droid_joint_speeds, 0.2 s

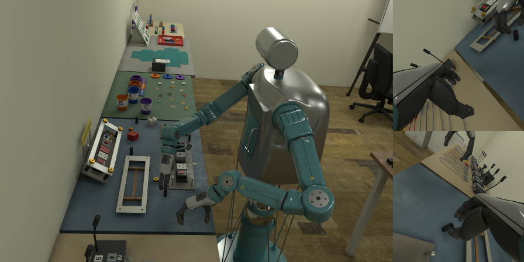R joints 50 2 -57 68 53 -61 -27, 480 85 65, -1 0 -100, 27 96 0, 28, tips 15 25 125, 21 68 125, 4 68 125. L joints -16 66 0 129 35 -58 43, 381 359 122, 0 0 -100, -100 1 0, 73, tips 15 -3 124, 21 -91 126, 4 -91 125. Torso joints 348. Base. Camera 530 1299 1023, -11 -87 -49, -99 8 9

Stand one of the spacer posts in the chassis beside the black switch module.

[0.02, -0.02, 0.00, -0.07, 0.04, 0.00, -0.08, 0.71, 0.000, 0.000, 0.000, 0.000, 0.000, 0.000, 0.000, 0.000, 0.000, 0.00, 0.00, 0.00, 0.00, 0.00, 0.00, 0.00, 0.24, 0.000, 0.000, 0.000, 0.000, 0.000, 0.000, 0.000, 0.000, 0.000, 0.000, 0.000, 0.000, 0.00]
